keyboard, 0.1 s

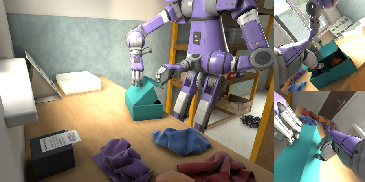R 17 260 874, 0 100 1, 5 1 -100, 17, tips 15 31 124, 21 63 125, 4 63 125, -12 64 122. L 131 258 906, -52 84 -13, 82 54 20, 20, tips 15 -29 124, 21 -64 125, 4 -64 125, -12 -65 121. Base. Camera 1155, 1 33 94, 100 -2 0

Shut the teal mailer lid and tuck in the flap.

L> a2 f3 j1
